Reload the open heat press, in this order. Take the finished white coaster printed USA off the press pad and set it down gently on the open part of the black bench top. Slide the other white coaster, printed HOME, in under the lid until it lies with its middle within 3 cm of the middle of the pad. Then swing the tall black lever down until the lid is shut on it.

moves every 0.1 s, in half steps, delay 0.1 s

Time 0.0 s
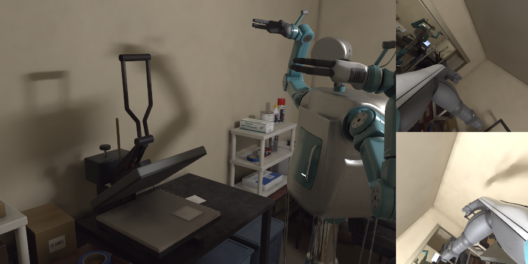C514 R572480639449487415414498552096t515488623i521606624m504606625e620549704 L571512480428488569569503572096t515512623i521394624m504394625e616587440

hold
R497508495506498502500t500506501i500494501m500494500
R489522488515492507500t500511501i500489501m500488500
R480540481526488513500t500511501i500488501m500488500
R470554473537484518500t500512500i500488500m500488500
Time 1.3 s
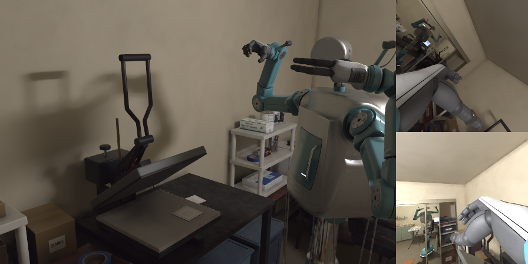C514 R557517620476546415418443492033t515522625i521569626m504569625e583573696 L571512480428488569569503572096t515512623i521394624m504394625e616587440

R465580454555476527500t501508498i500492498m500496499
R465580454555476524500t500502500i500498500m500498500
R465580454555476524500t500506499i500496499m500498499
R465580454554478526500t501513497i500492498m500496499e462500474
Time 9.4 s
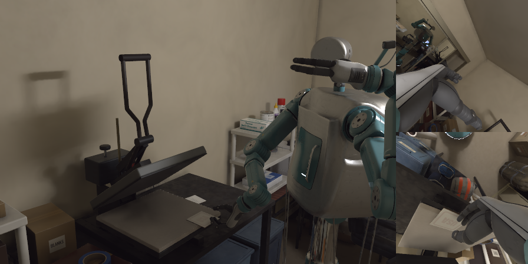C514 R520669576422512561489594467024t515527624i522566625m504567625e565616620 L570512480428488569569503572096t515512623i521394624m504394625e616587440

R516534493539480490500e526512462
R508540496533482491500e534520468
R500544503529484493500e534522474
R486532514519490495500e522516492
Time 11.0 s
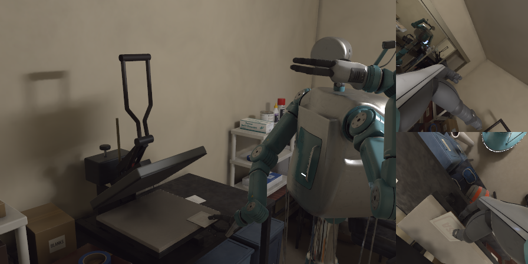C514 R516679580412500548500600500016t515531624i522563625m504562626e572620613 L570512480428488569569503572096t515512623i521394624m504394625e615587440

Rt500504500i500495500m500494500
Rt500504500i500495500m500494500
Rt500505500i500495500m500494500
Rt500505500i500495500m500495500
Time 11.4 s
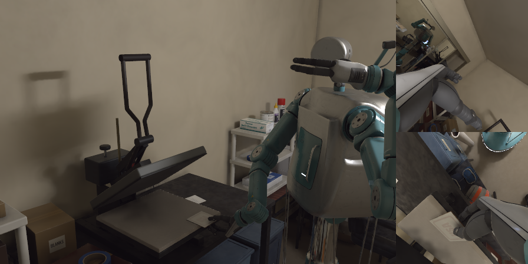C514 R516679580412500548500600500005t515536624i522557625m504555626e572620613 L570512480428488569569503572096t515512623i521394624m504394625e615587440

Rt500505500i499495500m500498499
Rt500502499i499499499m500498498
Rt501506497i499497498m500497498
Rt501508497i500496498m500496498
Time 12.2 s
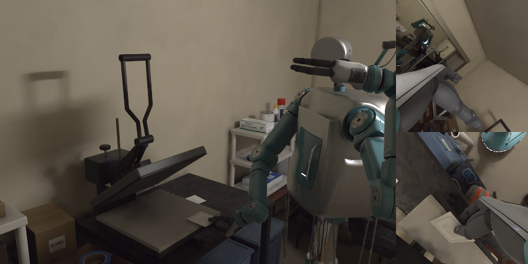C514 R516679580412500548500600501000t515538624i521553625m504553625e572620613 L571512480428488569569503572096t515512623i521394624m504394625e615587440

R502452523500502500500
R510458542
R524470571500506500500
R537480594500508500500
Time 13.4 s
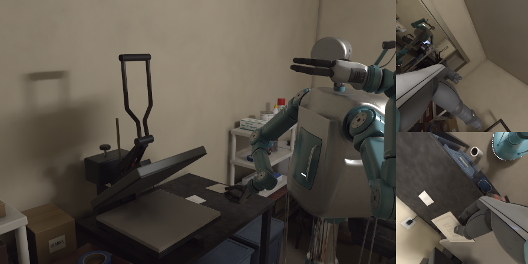C514 R537667632418500557500600500000t515538624i521553625m504552625e577615665 L571512480428488569569503572096t515512623i521394624m504394625e615587440

R559564579502504501500t499507498e540496540
R560572575
R562576573500502500500
R563576575
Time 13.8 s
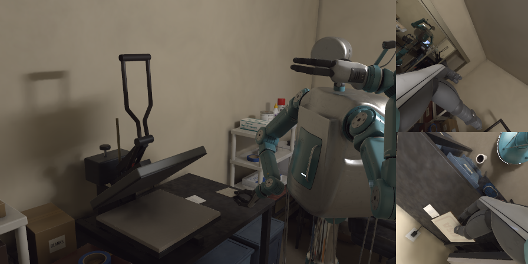C514 R550681649419499559500600501000t515538624i521553625m504552625e586614674 L570512480428488569569503572096t515512623i521394624m504394625e615587440

R562576573
R560576572500502500500
R559574558
R555570537498502499500
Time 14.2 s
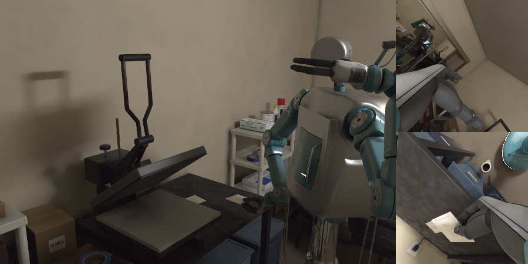C514 R563697665420499560499600501000t515538624i521553625m504552625e595617676 L571512480428488569569503572096t515512623i521394624m504394625e615587440

R548566508
R540562486
R529556480
R517548485
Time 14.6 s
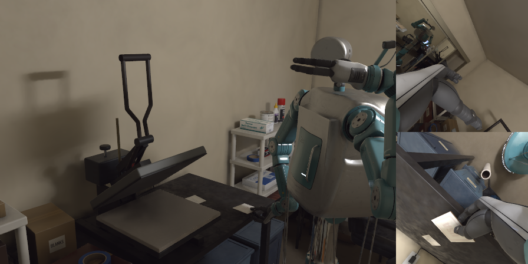C514 R573711666420499560499600501000t515538624i521553625m504552625e602624669 L571512480428488569569503572096t515512623i521394624m504394625e615587440

R505536494
R501526498
R500514500
hold
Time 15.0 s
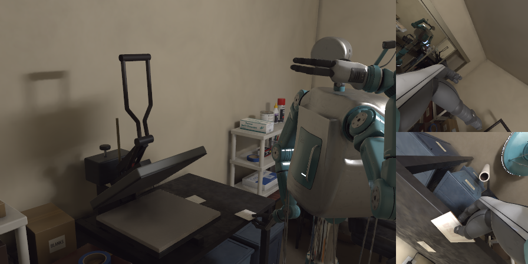C514 R574719665420499560499600501000t515538624i521553625m504552625e605629662 L571512480428488569569503572096t515512623i521394624m504394625e615587440

hold
hold
Rt500506498i500497499m500498499
Rt500502500i500499500m500499500
Rt500499500i500501500m500501500
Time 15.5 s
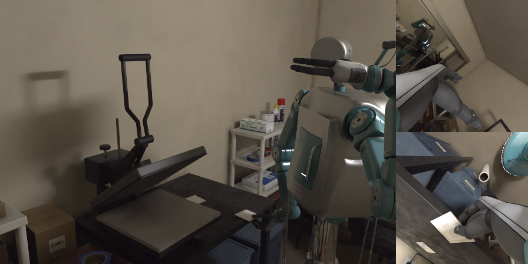C514 R575719665420500560500600500000t515538624i522553625m504553625e605629661 L571512480428488569569503572096t515512623i521394624m504394625e615587440

Rt500499500i500501500m500501500
Rt500498500i500502500m500502500
Rt500498500i500503500m500502500
Rt500494500i500506500m500507500
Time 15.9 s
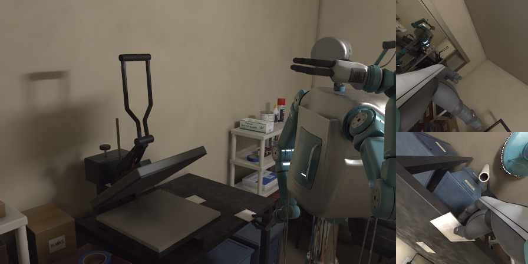C514 R574719665420500560500600500003t515536625i522555625m504555626e605629661 L571512480428488569569503572096t515512623i521394624m504394625e615587440

Rt500490500i500511500m500512500
Rt500492500
hold
hold
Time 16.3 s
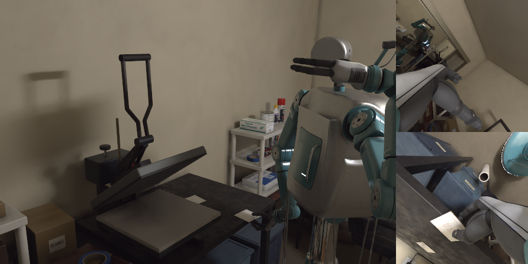C514 R574719665420500560500600500023t515528625i522565625m504566626e605629661 L571512480428488569569503572096t515512623i521394624m504394625e615587440

hold
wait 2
R503500497e494500498
R517500485496502502500
R533500472490504502500
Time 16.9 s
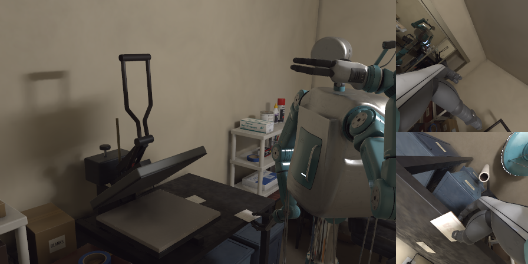C514 R575719665420500560500600500025t515527625i522566625m504567626e604629661 L571512480428488569569503572096t515512623i521394624m504394625e615587440

R539500468483510505500
R534498468478514508500
R519498477467520512500
R504496488457526514500
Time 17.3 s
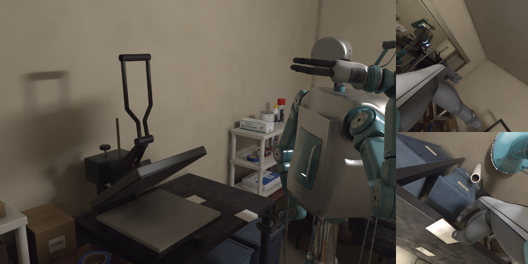C514 R582719658424504565496599489025t515527625i522566625m504567626e607630661 L571512480428488569569503572096t515512623i521394624m504394625e615587440

R498494493451530516500
R498492493448530517500
R498492493448530517500
R498492493448532517500e499476536
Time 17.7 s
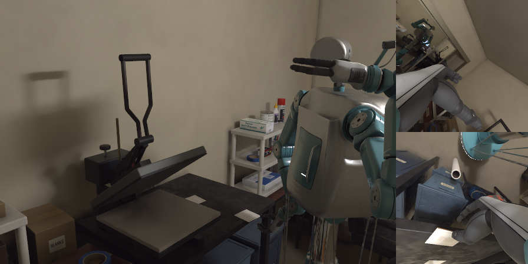C514 R583718657438521576479589459025t515527625i522566625m504567626e607626668 L570512480428488569569503572096t515512623i521394624m504394625e615587440

R498492493449532518500e502478533
R497492495448530520500e508478532
R499494494446530518500
R500494497448532517500
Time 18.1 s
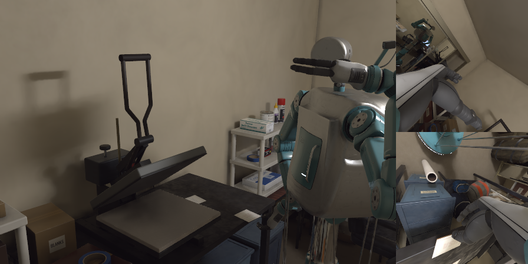C514 R583717655452543576456563436025t515527625i522566625m504567626e608621676 L570512480428488569569503572096t515512623i521394624m504394625e615587440

R495494503448532517500
R491494511448530517500
R489494517449530518500
R488496518452530518500
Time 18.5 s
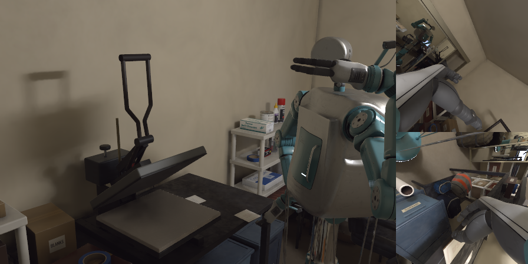C514 R582717655462566565434530431025t515527625i522566625m504567626e611616682 L571512480428488569569503572096t515512623i521394624m504394625e615587440

R488498518457526514500
R492498516464520512500
R487498516472516509500
R485498519481512505500
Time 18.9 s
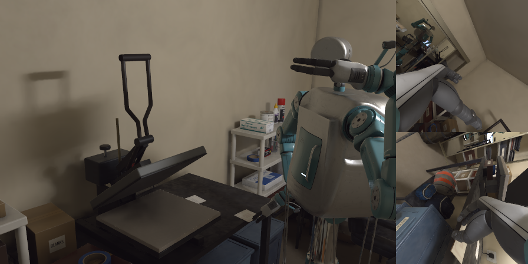C514 R580717658464580549420501440025t515527625i522566625m504567626e613613685 L571512480428488569569503572096t515512623i521394624m504394625e615587440

R477498528e487490507
R469498534
R462496541
R458496546
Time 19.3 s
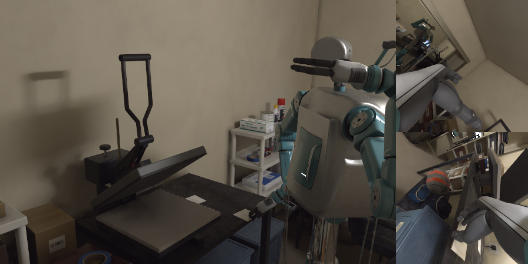C514 R575716664465583543417494444025t515527625i522566625m504567626e611611687 L571512480428488569569503572096t515512623i521394624m504394625e615587440

R456498547499500502500
R452502556i499503501
R459506544
R471500533
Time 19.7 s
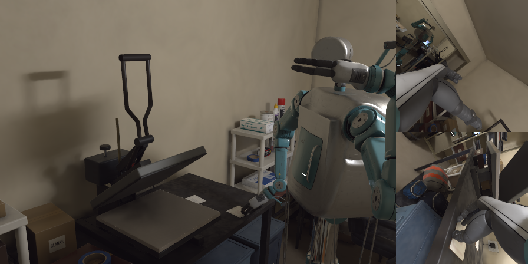C514 R566716673464583543417493444024t515527625i521565625m504567626e609608689 L571512480428488569569503572096t515512623i521394624m504394625e615587440

R486486517t501500500
R499472502i501502500
R505462494i501500500
R507458495
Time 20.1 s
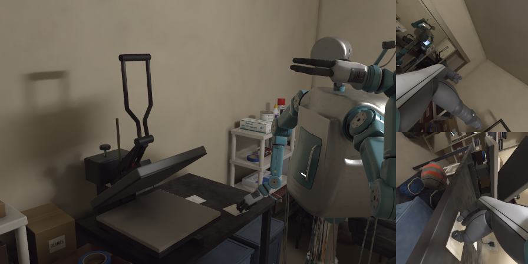C514 R563713677464583543417493444025t515527625i521567625m504567626e608605691 L570512480428488569569503572096t515512623i521394624m504394625e615587440

R504464495
R504472495
R503484497
hold
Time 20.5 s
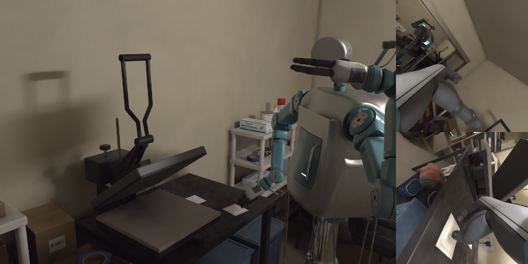C514 R564705676465583543417494444025t515527625i522567625m504567626e608598695 L570512480428488569569503572096t515512623i521394624m504394625e615587440

hold
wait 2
L500504500
Re495500503 L500508500e501508498
L500512500e504510498
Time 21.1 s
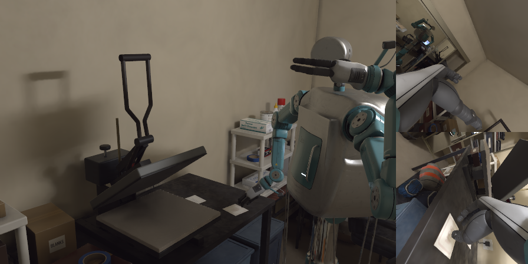C514 R564704676464583543417494444025t515527625i522567625m504567626e608598695 L571513480428488569569503572096t515512623i521394624m504394625e615588440

Re498502509 L500514500e504514498
Re501502508 L500518500e501518498
Re500502510 L500522500e500522500
Re500502510 L500526500e501526498
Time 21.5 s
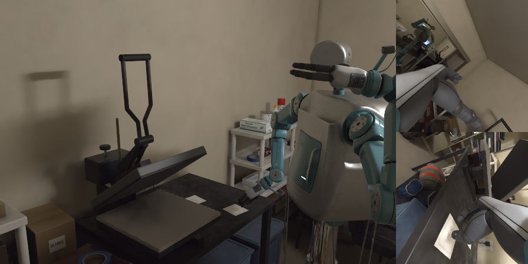C514 R564704676464583543417494444025t515527625i522567625m504567626e607598697 L571516480428488569569503572096t515512623i521394624m504394625e616591440

R500498500e501504511 L500528500e501528498
Re501504511 L500532500e501532498
Re501504511 L500534500e501534498
Re501506511 L500536500e501536498
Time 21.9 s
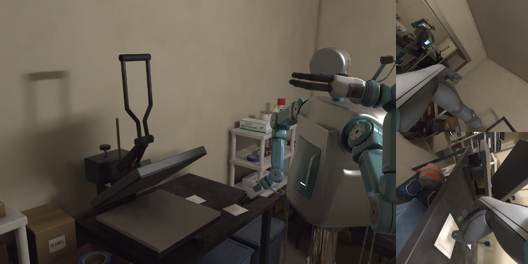C514 R564704676465583543417494444025t515527625i522567625m504567626e608599699 L570522480428488569569503572096t515512623i521394624m504394625e616597440

Re501506511 L500538500e501538498
Re501504511 L500540500e501540498
Re501504511 L500544500e500544500
Re502504510 L500544500e500544500
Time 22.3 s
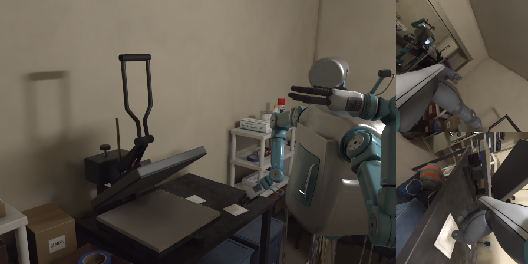C514 R564704676465583543417494444025t515527625i522567625m504567626e608600702 L570531480428488569569503572096t515512623i521394624m504394625e616605440

Re504504508 L500546500e499546502
Re502504507 L500546500e499546502
Re502504507 L500546500e499546502
Re503504505 L500546500e499546502
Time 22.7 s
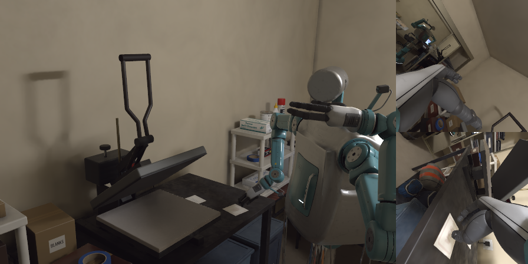C514 R564704676465583543417494444025t515527625i522567625m504567626e608601704 L571540480428488569569503572096t515512623i521394624m504394625e616615440

R500500500e502502504 L500546500e499546502
Re503502503 L500546500e499546502
Re503502503 L500544500e500544500
Re504502501 L500542500e500542500
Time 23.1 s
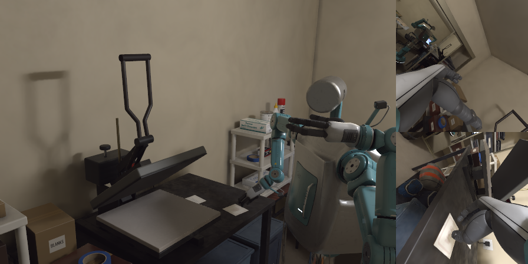C514 R564704676465583543417494444025t515527625i522567625m504567626e609602705 L571550480428488569569503572096t515512623i521394624m504394625e615625440

Re503502500 L500540500e500540500
Re504502498 L500538500e498538499
Re503502497 L500536500e501534496
Re504500495 L500534500e505532494
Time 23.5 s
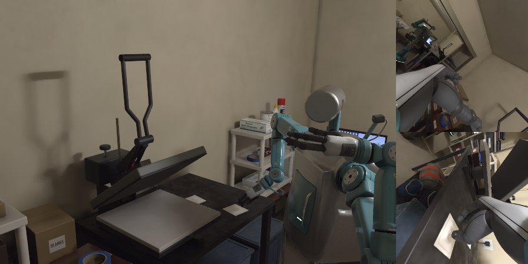C514 R564704676464583543417494444025t515527625i522567625m504567626e610602705 L571559480428488569569503572096t515512623i521394624m504394625e615634441

R500502500e504500495 L500530500e505528494
Re502500494 L500528500e501526496
Re502500494 L500524500e498524499
Re503500497 L500520500e500520500
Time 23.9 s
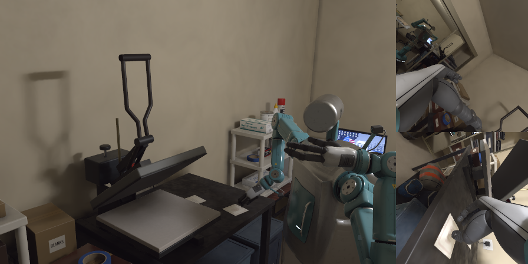C514 R564704676464583543417494444025t515527625i522567625m504567626e610601703 L571566480428488569569503572096t515512623i521394624m504394625e616641439

Re503500497 L500518500e500518500
L500516500e500516500
L500510500
L500504500
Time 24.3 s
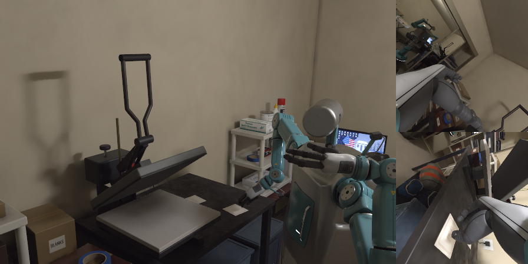C514 R564704676464583543417494444025t515527625i522567625m504567626e611601702 L571570480428488569569503572096t515512623i521394624m504394625e616644439

hold
L500502500
hold
hold
R481502513502500501500
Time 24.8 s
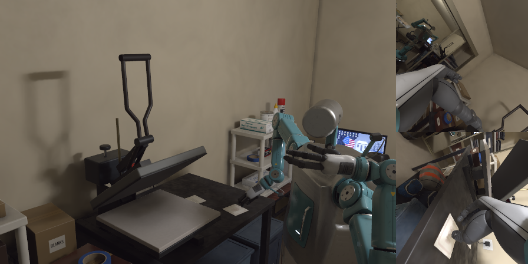C514 R564704676464583543417494444025t515527625i522567625m504567626e611601702 L571570480428488569569503572096t515512623i521394624m504394625e616645439

R460504527
R440506542503500503500
R424506552503502503500
R412508560505502504500
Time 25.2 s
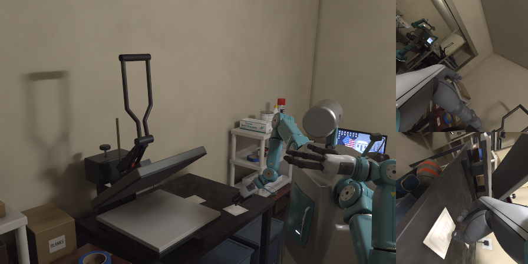C514 R554705683463582545417493444025t515527625i522567625m504567626e611602703 L571570480428488569569503572096t515512623i521394624m504394625e616645439

R403508565505500504500
R398508569505500504500
R398508572505500504500
R399508570503502505500
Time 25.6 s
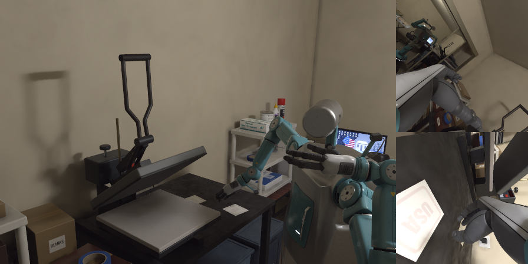C514 R533707698462579547417493445025t515527625i522567625m504567626e609608704 L571570480428488569569503572096t515512623i521394624m504394625e616645439

R399508570505502507500
R398508569506500505500
R400508568505500504500
R409508565505502504500
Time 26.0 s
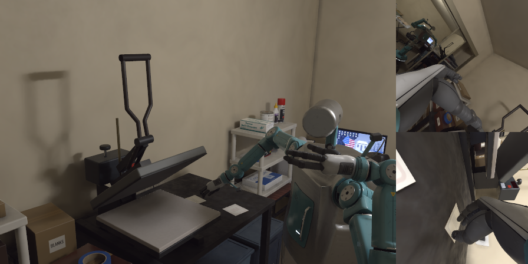C514 R511709713459576550417492445025t515527625i522567625m504567626e604622704 L571570480428488569569503572096t515512623i521394624m504394625e616645439

R416508558505502504500
R427504546505500504500
R438504538505500504500
R453504532
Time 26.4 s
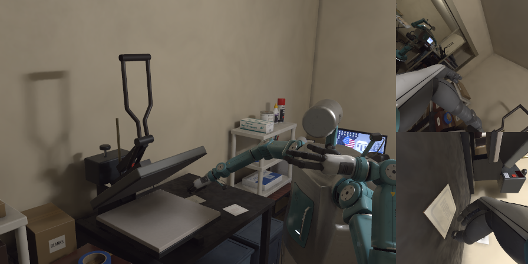C514 R494710725458574552417492445025t515527625i522567625m504567626e594637700 L570570480428488569569503572096t515512623i521394624m504394625e616645439

R465504523
R481502513502500501500
hold
hold
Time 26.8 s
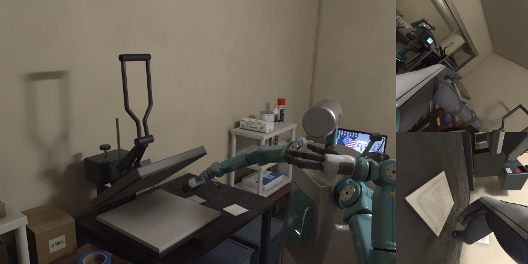C514 R488710729457573553417491445025t515527625i522567625m504567626e587644695 L570570480428488569569503572096t515512623i521394624m504394625e616645439

hold
R498518499500498500500
R497534495500496500500
R508532481
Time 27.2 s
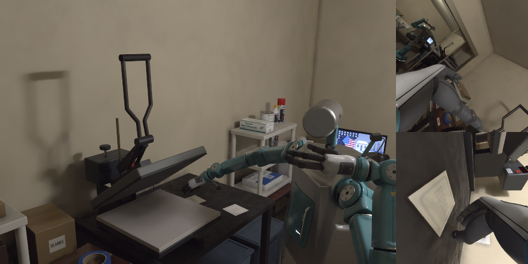C514 R488713729457573553418491444025t515527625i522567625m504567626e586645694 L571570480428488569569503572096t515512623i521394624m504394625e616645439

R521518468502502501500
R534506453502504501500
R543504437500506500500
R547504430498506499500
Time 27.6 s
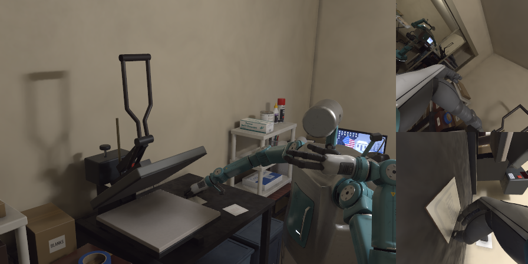C514 R493716721457572554417491445025t515527625i521567625m504567626e591645696 L571570480428488569569503572096t515512623i521394624m504394625e616645439

R548504428498508499500
R547506427498508499500i499500500
R547506427500508497500
R545504426500506497500
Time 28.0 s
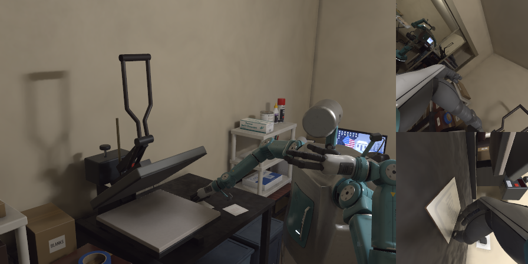C514 R502716706460572556414491450025t515527625i521567625m504567626e597636700 L571570480428488569569503572096t515512623i521394624m504394625e616645439

R542504426498506499500
R541504425498508499500i501500500
R541504425500508500500
R539504423500508500500
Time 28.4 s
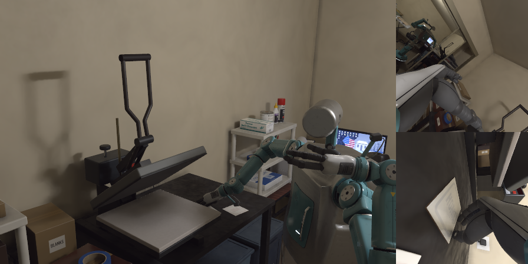C514 R511716690463573558411491455025t514527625i520567625m504567626e599635701 L571570480428488569569503572096t515512623i521394624m504394625e616645439

R538504422498508499500t501499499i501500500
R536504421500508497500
R534504420500508497500
R534504420498508499500
